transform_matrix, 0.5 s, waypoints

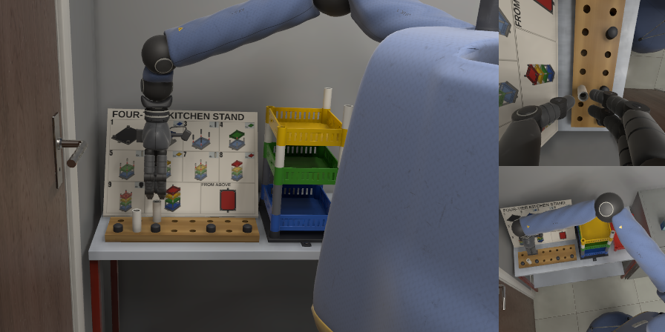R 839 178 108, -5 3 -100, -91 40 6, 23, tips 0 -24 177, 15 22 178, -15 22 178. Camera -477 667 641, 82 -47 -31, -49 -87 5
matrix: -0.401 -0.914 -0.054 0.839 -0.916 0.401 0.025 0.178 -0.002 0.060 -0.998 0.108; gripper: 0.023; thumb: 0.000 -0.024 0.177; index: 0.015 0.022 0.178; middle: -0.015 0.022 0.178

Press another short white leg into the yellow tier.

matrix: -0.401 -0.915 -0.049 0.839 -0.916 0.401 0.027 0.178 -0.005 0.056 -0.998 0.090; gripper: 0.024; thumb: 0.000 -0.023 0.176
